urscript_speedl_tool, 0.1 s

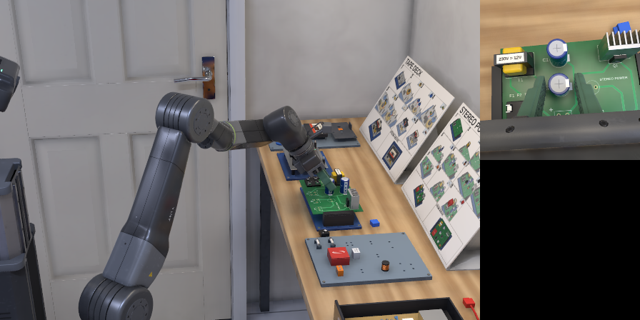R 237 854 1698, 58 81 6, 10 0 -99, 35. Base. Camera 1728, 0 42 91, 100 1 0

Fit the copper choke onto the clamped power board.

speedl(in_tool([0.090, 0.016, -0.122, 0.00, 0.00, 0.00]), a=5)
rq_move(180)
set_base([0.000, 0.000, 0.00])
